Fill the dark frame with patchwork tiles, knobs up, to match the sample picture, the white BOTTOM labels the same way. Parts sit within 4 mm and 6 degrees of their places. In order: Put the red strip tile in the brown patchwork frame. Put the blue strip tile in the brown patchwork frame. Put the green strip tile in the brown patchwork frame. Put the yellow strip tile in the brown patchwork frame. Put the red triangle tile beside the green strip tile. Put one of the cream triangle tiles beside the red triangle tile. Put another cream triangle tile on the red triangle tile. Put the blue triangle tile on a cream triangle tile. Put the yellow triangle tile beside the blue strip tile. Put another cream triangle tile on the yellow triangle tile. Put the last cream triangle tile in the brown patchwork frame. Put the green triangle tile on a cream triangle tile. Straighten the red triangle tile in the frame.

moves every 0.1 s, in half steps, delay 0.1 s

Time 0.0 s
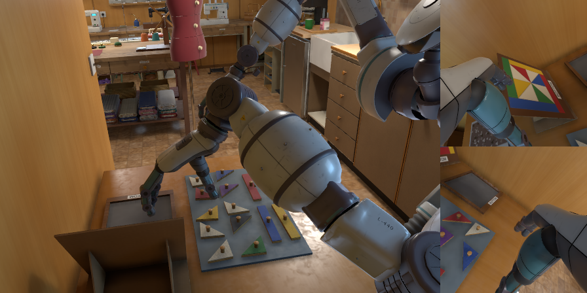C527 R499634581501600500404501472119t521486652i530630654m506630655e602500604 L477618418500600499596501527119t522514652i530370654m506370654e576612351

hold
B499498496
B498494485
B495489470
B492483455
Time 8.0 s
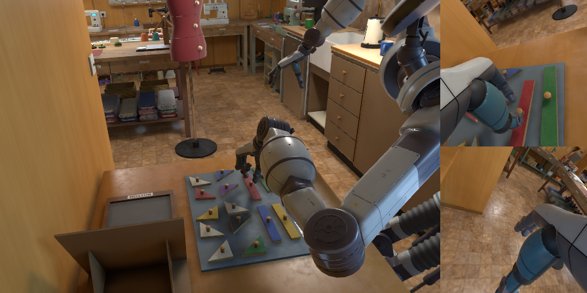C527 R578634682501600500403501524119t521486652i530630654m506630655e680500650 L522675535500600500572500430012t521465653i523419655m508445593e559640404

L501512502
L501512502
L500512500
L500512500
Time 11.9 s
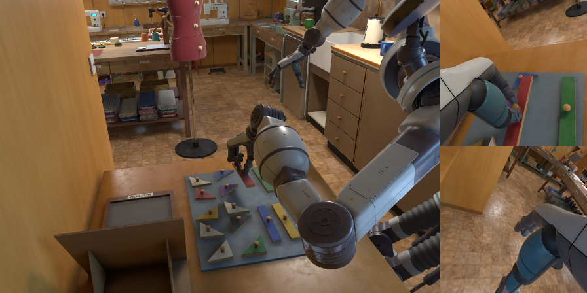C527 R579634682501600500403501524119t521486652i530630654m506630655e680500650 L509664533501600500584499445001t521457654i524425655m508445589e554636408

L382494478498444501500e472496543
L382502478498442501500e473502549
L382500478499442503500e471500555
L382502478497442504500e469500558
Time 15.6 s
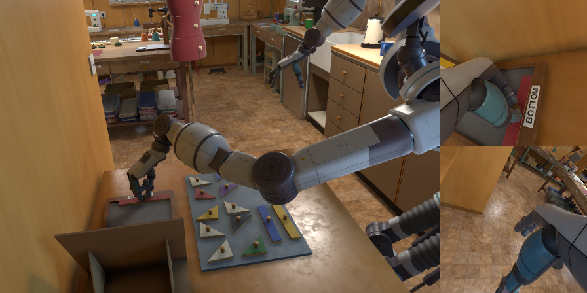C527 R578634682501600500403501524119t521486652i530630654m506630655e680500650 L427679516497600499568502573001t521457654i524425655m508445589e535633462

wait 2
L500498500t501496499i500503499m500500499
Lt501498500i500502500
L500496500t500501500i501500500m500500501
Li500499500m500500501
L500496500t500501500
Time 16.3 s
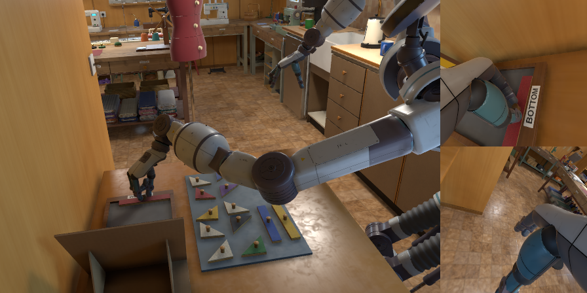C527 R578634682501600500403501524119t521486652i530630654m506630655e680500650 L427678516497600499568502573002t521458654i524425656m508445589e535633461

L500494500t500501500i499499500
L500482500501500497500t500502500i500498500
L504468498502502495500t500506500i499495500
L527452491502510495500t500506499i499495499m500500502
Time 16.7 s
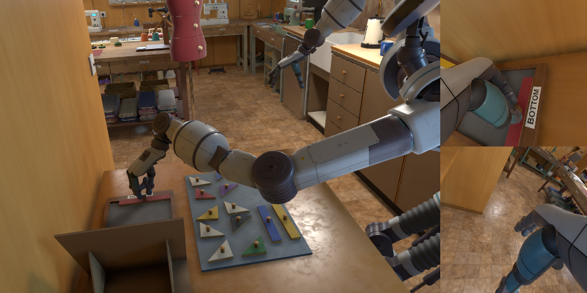C527 R578634682501600500403501524119t521486652i530630654m506630655e680500650 L428676516498600500568501573005t521460654i524423656m508445589e535633462

L555448479501520497500
L586462466500532500500m500500502e527518379
L607480460500542500500m500500502e541524359
L621496455501548497500e554524352
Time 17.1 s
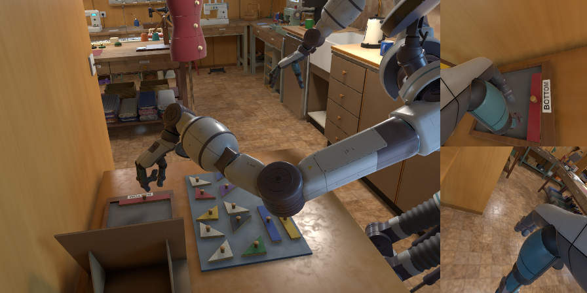C527 R578634682500600500403501524119t521486652i530630654m506630655e680500650 L440667512499600500579501561012t521465653i523419655m508445591e537633447

L623500456503550496500e559518359
L623502456501550497500e564508365
L622502457500548496500i500501500e568500372
L622500457502548495500e572488377
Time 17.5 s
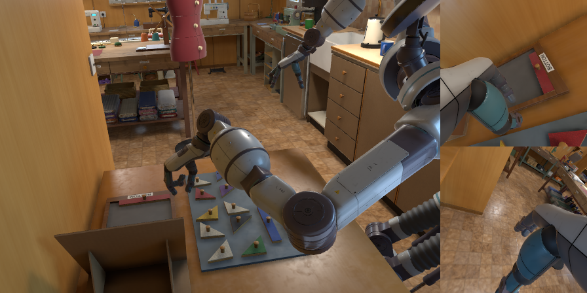C527 R578634682500600500403500524119t521486652i530630654m506630655e680500650 L468667502498600499597502526012t521465653i523419655m508445593e552637412

L622500457503550496500e578478378
L623500456501550497500e583468380
L623502456501548497500e585458388
L623502456503548496500
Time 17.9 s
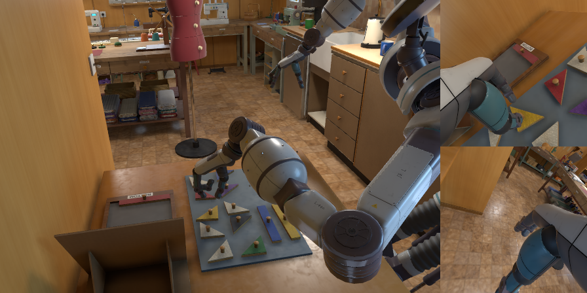C527 R578634682500600500403500524119t521486652i530630654m506630655e680500650 L490667495498600499600502495012t521465653i523419655m508445593e564633393

L622502457503550496500
L622500457503550496500
L620502458503548496500
L606508462503542496500
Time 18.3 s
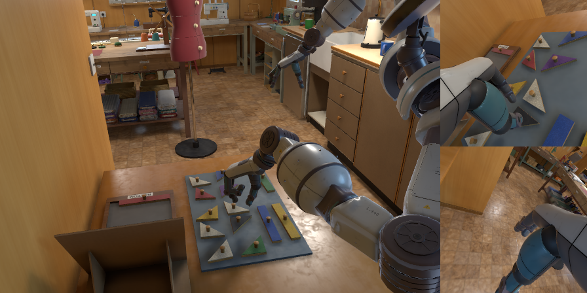C527 R578634682500600500403500524119t521486652i530630654m506630655e680500650 L518667485499600500591501458012t521465653i523419655m508445593e589617368

L588516470501534497500
L559526479501522497500
L534530487
L515522495
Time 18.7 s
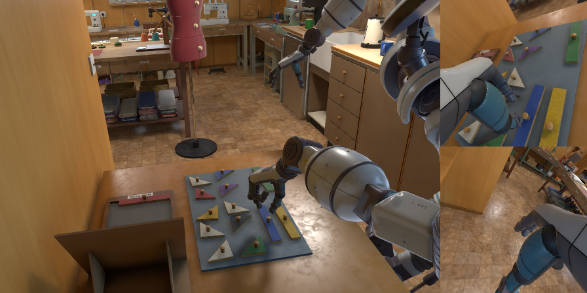C527 R579634682500600500403500524119t521486652i530630654m506630655e680500650 L531671480499600500582501443012t521465653i523419655m508445593e600607360

L505508497501500497500
L500500500
hold
hold
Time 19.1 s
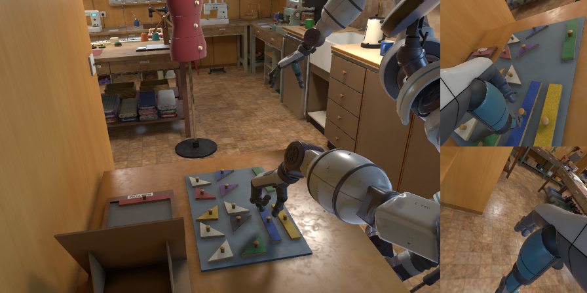C527 R578634682501600500403501524119t521486652i530630654m506630655e680500650 L532672480500600500582500443012t521465653i523419655m508445593e600607360

Le497488499
hold
Le496484500
hold
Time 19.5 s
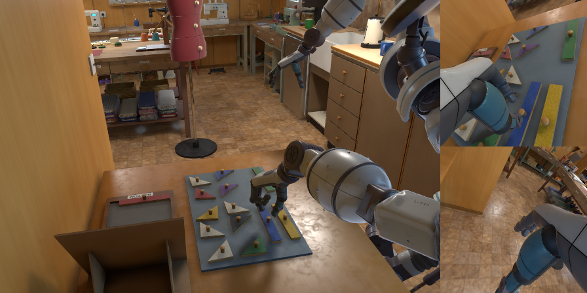C527 R578634682501600500403501524119t521486652i530630654m506630655e680500650 L532672480500600500582500443012t521465653i523419655m508445593e599604360

Le496484500
hold
Le497486499
hold
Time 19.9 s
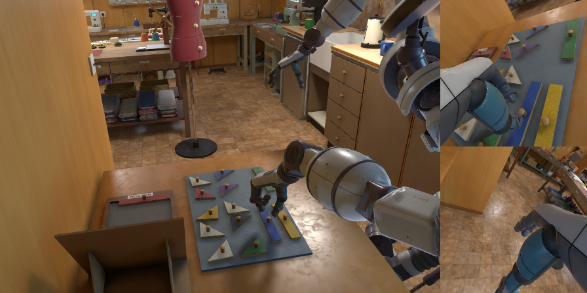C527 R578634682501600500403501524119t521486652i530630654m506630655e680500650 L532672480500600500582500443012t521465653i523419655m508445593e599602360

Le497488499
hold
Le497488499
hold
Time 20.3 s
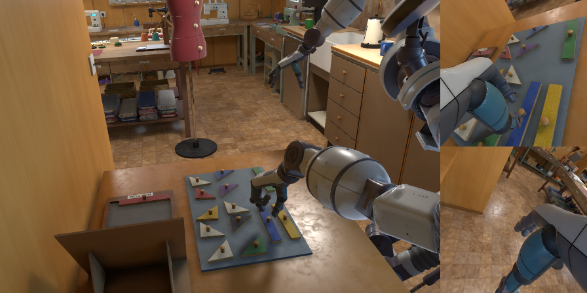C527 R578634682501600500403501524119t521486652i530630654m506630655e680500650 L532672480500600500582500443012t521465653i523419655m508445593e598600360

Le496484500
hold
hold
Le496492502
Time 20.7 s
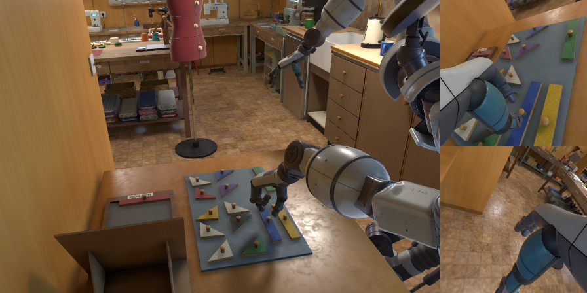C527 R578634682501600500403501524119t521486652i530630654m506630655e680500650 L532672480500600500582500443012t521465653i523419655m508445593e598598360

hold
Le496484500
hold
hold
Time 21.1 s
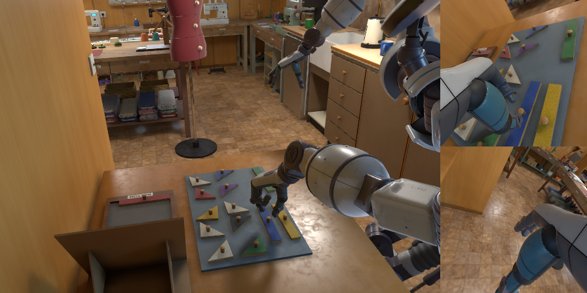C527 R578634682501600500403501524119t521486652i530630654m506630655e680500650 L532672480500600500582500443012t521465653i523419655m508445593e597595360

hold
hold
hold
L500508500e495494503
L500516500
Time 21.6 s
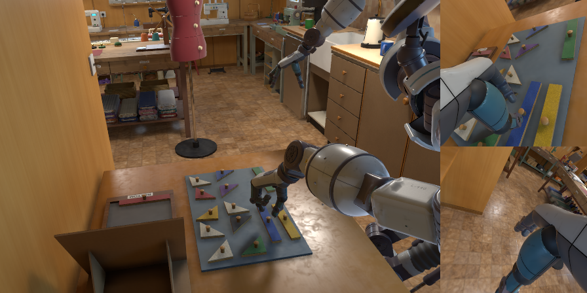C527 R578634682501600500403501524119t521486652i530630654m506630655e680500650 L532673480500600500582500443012t521465653i523419655m508445593e597595360

L498524501
L500530500
L500526500
L500518500
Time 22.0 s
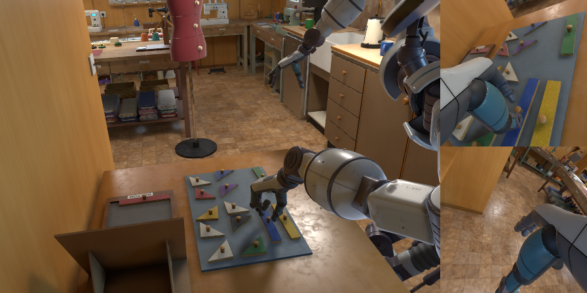C527 R578634682501600500403501524119t521486652i530630654m506630655e680500650 L532678480500600500582500443012t521465653i523419655m508445593e595596361

L500508500
hold
L500500500
hold
Li500501500
Lt500496500i500504500
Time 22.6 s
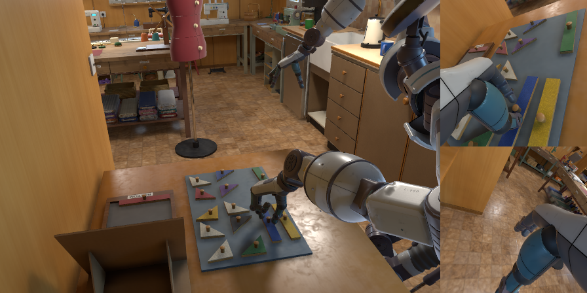C527 R578634682501600500403501524119t521486652i530630654m506630655e680500650 L532679480500600500582500443012t521465653i523419655m508445593e595596361

hold
Li501505500
Lt500497500i500505500
Lt500497500i500505500
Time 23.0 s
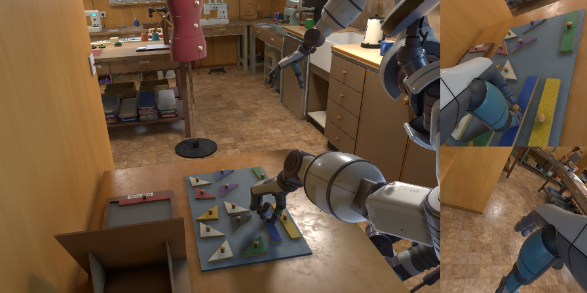C527 R578634682501600500403501524119t521486652i530630654m506630655e680500650 L532679480500600500582500443005t521461653i524425655m508445593e595596361

Lt500497500i500505500
Lt500501500i500501500
Lt500499500i500502499m500500499
Lm500500497
Lt501497499i501503499
Lm500500497
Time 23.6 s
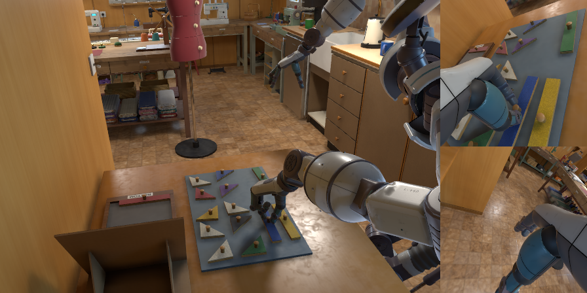C527 R578634682501600500403501524119t521486652i530630654m506630655e680500650 L532679480500600500582500443003t521460653i524428655m508445591e595596361

hold
L500496500
L500482500
L498462501
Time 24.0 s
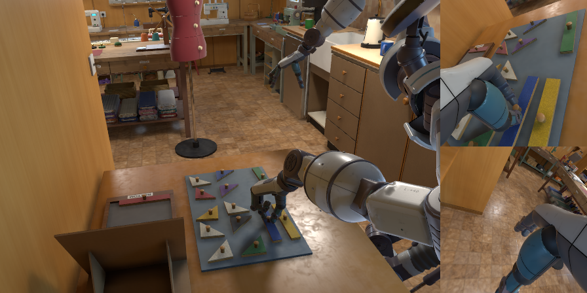C527 R578634682501600500403501524119t521486652i530630654m506630655e680500650 L532678480500600500582500443003t521460653i525428655m508445589e595596361

L484442504
L465432506
L432442512
L403462515
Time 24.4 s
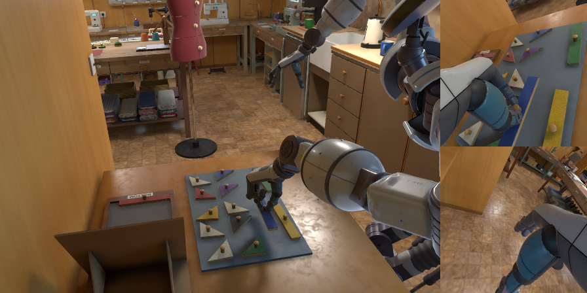C527 R579634682500600500403500524119t521486652i530630654m506630655e680500650 L525666481500600500582500443003t522460653i525428655m508445589e593594362

L386482519e428490540
L383496521
L382498519498498501500
L384500518
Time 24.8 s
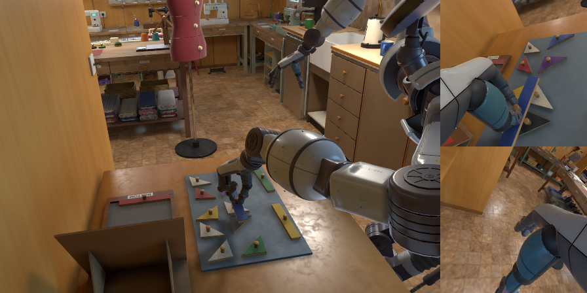C527 R578634682501600500403501524119t521486652i530630654m506630655e680500650 L504664485501600500582499443003t522460653i525428655m508445589e582592368

L382500519e432498552
L383502521e436496552
L382502519e438500555
L382502519e438502560
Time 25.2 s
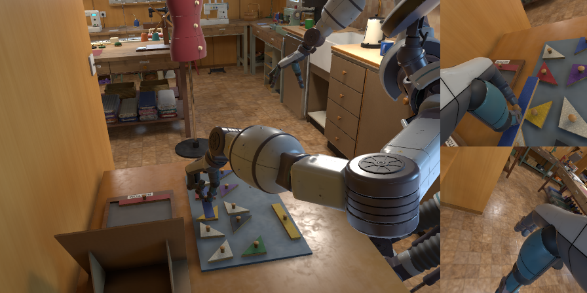C527 R578634682501600500403501524119t521486652i530630654m506630655e680500650 L477663489501600500583499444003t522460653i525428655m508445589e564592382

L382506519e438502564
L386512519502498504500e443506564
L407526515
L431544510
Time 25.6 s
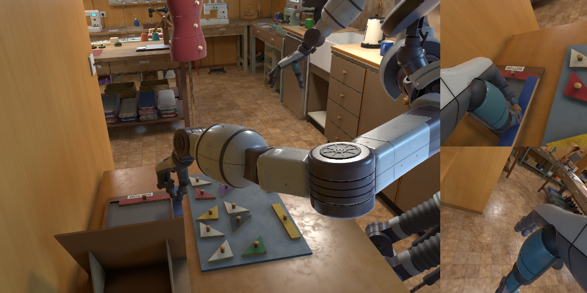C527 R578634682501600500403501524119t521486652i530630654m506630655e680500650 L454666493501600500583499444003t522460653i525428655m508445589e552594396

L462548504
L483544502
L497526499
hold
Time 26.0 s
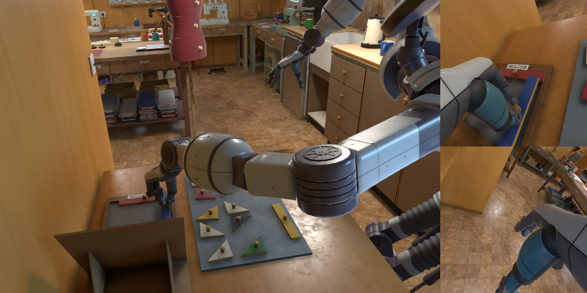C527 R578634682501600500403501524119t521486652i530630654m506630655e680500650 L449674494501600500583500444003t522460653i525428655m508445589e549597400

hold
hold
L500502500
L500504500
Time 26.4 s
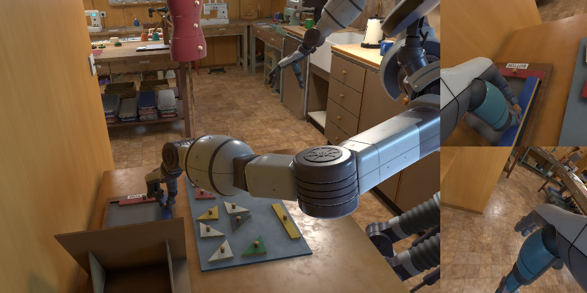C527 R578634682501600500403501524119t521486652i530630654m506630655e680500650 L449674494500600500583500445003t522460653i525428655m508445589e550598399

L501508502501498502500
L501510502
L502512499
L499512498
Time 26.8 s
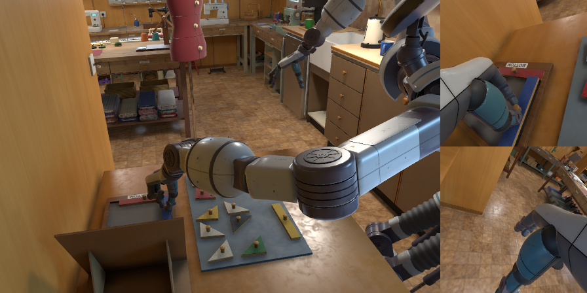C527 R578634682501600500403501524119t521486652i530630654m506630655e680500650 L449676494499600501584501445003t522460653i525428655m508445589e550599399

L499512498
L500510500
L504508500
L504508500e498496501
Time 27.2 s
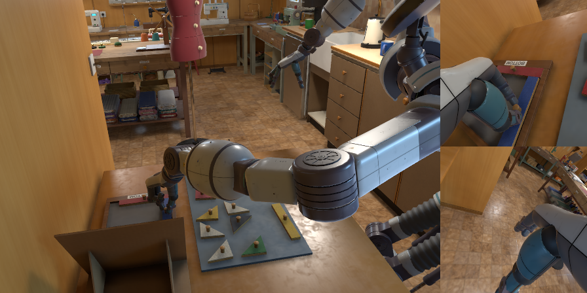C527 R578634682501600500403501524119t521486652i530630654m506630655e680500650 L449678494499600501584501445003t522460653i525428655m508445589e550600399

L502508499
L500506500
L500508500
L500500500
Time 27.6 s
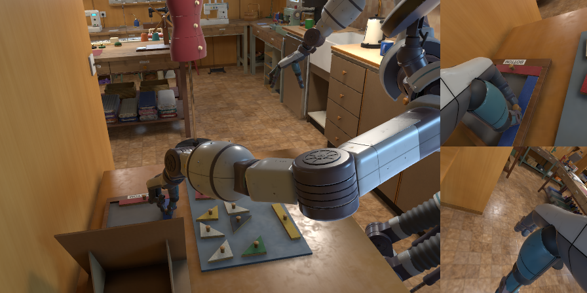C527 R578634682501600500403501524119t521486652i530630654m506630655e680500650 L449679494499600501584501445003t522460653i525428655m508445589e550599400

hold
hold
hold
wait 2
L500498500t501498500i500502500
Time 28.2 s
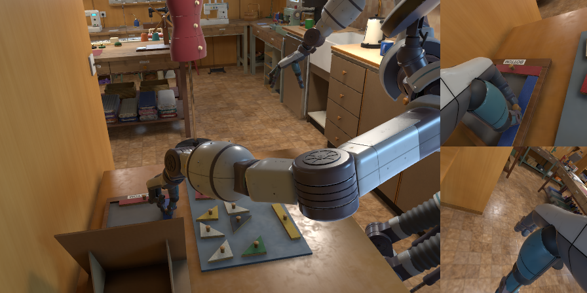C527 R578634682501600500403501524119t521486652i530630654m506630655e680500650 L449679494499600501584501445003t522460653i525428655m508445589e550599399

Lt500499500i500501500
L500496500t500501500i500500499
Li500499500
L500496500t500501500
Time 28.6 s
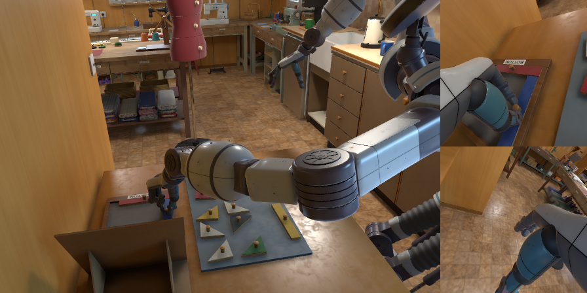C527 R578634682501600500403501524119t521486652i530630654m506630655e680500650 L449679494499600501584501445004t521461653i524427655m508445589e550599399

L500494500t500501500i500498500
L500480500499500498500t500503500i500497500
L506466504499502498500t500504500i499495500m500500501
L526450516499510498500i499494500m500500502
